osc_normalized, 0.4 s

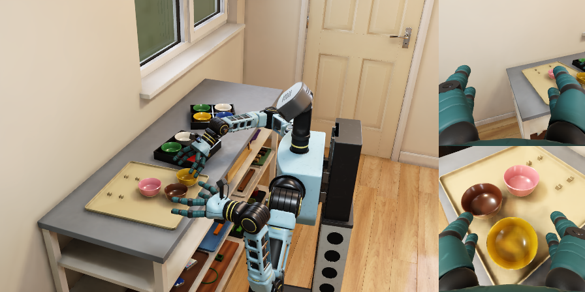R 517 -120 911, 51 58 -64, 75 -66 0, 109, tips 18 -63 131, 19 62 131, -19 63 131, -19 -63 131. L 342 380 1131, 94 -32 -7, -33 -93 -14, 112, tips 19 66 131, 19 -66 131, -19 -66 131, -19 66 131. Base. Camera -5 1436 1928, 21 -85 -49, -97 -24 0

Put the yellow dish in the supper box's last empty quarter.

[-0.001, 0.003, -0.107, 0.000, 0.000, 0.000, -0.60, 0.000, 0.075, 0.000, 0.000, -0.075, 0.000, 0.000, -0.072, 0.000, 0.000, 0.068, 0.000, 0.000, 0.000, 0.000, 0.000, 0.000, 0.000, -1.00, 0.000, 0.000, 0.000, 0.000, 0.000, 0.000, 0.000, 0.000, 0.000, 0.000, 0.000, 0.000, 0.000, 0.000, 0.000]
